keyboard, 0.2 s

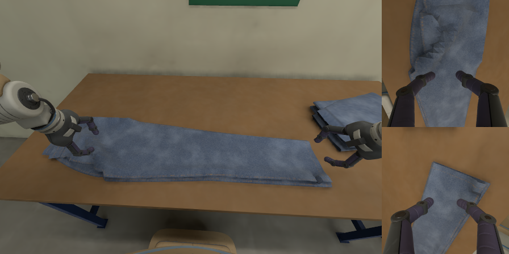R 412 405 263, -5 93 37, 24 37 -90, 44, tips 0 -31 147, 0 30 147. L -314 399 293, 3 94 34, 6 -34 94, 39, tips 0 28 146, 0 -27 147. Base. Head 3 49. Camera 1320, 0 75 66, 100 0 0

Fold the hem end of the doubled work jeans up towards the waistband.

R> d6 f3 w2 q7 l1 L> x1
